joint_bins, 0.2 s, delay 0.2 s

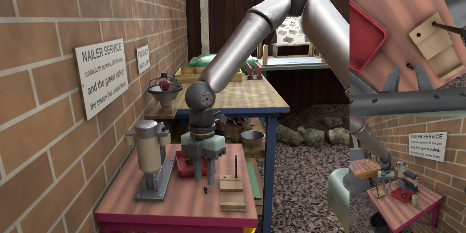R joints 52 37 57 120 -39 46 -30, 464 -28 37, -2 6 -100, -85 52 5, 30. Torso joints 384. Camera 429 643 441, 15 -94 -32, -99 -13 -6

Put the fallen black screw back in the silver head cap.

135 134 138 128 120 133 95 70 126
